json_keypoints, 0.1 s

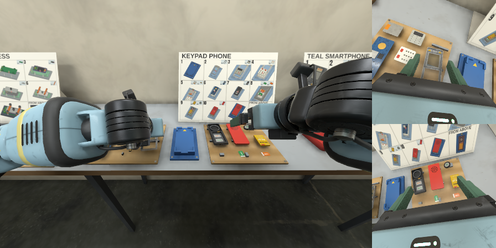R 551 -194 115, 75 0 -66, 0 -100 0, 110. L 596 130 46, 72 13 -68, 16 -99 -2, 68. Base. Head 0 35. Camera 263 0 315, 82 0 -58, 0 -100 0
{"right": {"points": [461.2, -193.7, 194.5, 550.8, -128.7, 114.8, 550.8, -258.7, 114.7]}, "left": {"points": [509.2, 114.7, 127.5, 602.5, 86.9, 44.7, 588.5, 173.8, 46.5]}, "base": [0.0, 0.0, 0.000], "head": [0.001, 0.615]}

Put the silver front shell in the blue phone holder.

{"right": {"points": [461.4, -193.9, 194.0, 551.0, -128.9, 114.2, 551.0, -258.9, 114.1]}, "left": {"points": [509.2, 113.8, 123.6, 602.2, 87.9, 40.7, 588.8, 170.8, 42.4]}, "base": [0.1, 0.1, 0.000], "head": [-0.001, 0.616]}
